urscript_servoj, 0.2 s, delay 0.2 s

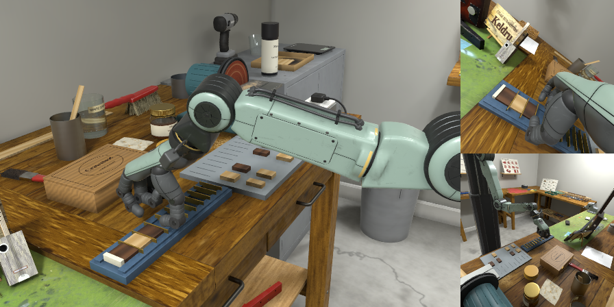R joints -19 13 93 -9 -69 19, 640 187 39, 0 4 -100, 100 3 0, 24, tips 22 26 128, 22 86 130, 8 52 90, -13 48 79. Torso joints 770. Base. Camera 151 649 463, 52 -75 -41, -83 -56 -2
servoj([-0.3377, 0.2190, 1.6179, -0.1608, -1.2079, 0.3273])
rq_move(202)
set_thumb([0.022, 0.026, 0.128])
set_index([0.022, 0.086, 0.130])
set_middle([0.008, 0.052, 0.090])
set_ring([-0.013, 0.048, 0.079])
set_torso([0.770])
set_base([0.000, 0.000, 0.0000])

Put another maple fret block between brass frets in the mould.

servoj([-0.1725, 0.1770, 1.6879, -0.0595, -1.2181, 0.1443])
set_base([0.000, 0.000, -0.0003])
